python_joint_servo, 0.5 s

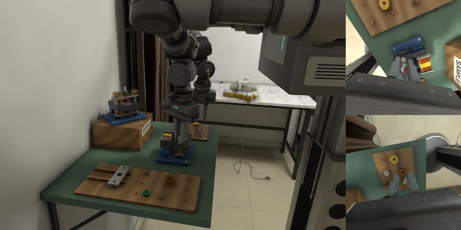R joints 92 18 -122 133 -65 -19 112, 340 -167 64, 0 0 -100, -100 4 0, 22. L joints 95 7 -115 115 -66 -6 66, 407 73 89, 0 0 -100, 77 -64 0, 20. Torso joints 807. Base. Camera 365 804 435, 9 -93 -35, -99 -10 2
right.servo_j([1.611, 0.320, -2.131, 2.324, -1.131, -0.337, 1.963])
right.gripper.move(0.022)
left.servo_j([1.659, 0.130, -2.006, 2.008, -1.148, -0.096, 1.145])
left.gripper.move(0.020)
torso.move(0.807)
base.move(0.000, 0.000, 0.000)

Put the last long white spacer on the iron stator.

right.servo_j([1.611, 0.319, -2.131, 2.325, -1.131, -0.337, 1.964])
left.servo_j([1.705, 0.153, -1.977, 2.032, -1.167, -0.049, 1.166])
